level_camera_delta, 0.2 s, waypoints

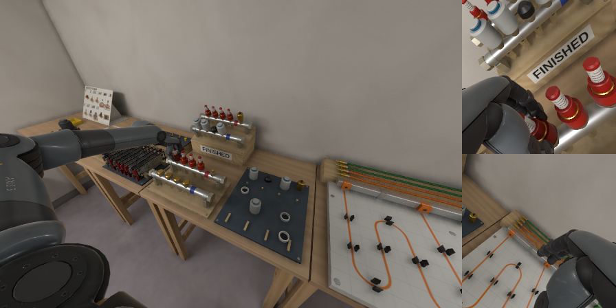R 469 173 101, 0 100 -1, 38 1 93, 96, tips 17 -13 122, 29 106 123, 6 107 125, -18 107 121. L -278 467 632, 0 100 1, -44 1 -90, 24, tips 16 -26 123, 25 -67 125, 6 -67 124, -14 -43 57. Base. Head 22 36. Camera 577, 0 58 81, 100 0 0

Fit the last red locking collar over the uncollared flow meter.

R500500501500500500500 L500515500499500501485t507454477i498525490m500523489r500500500 B500500500
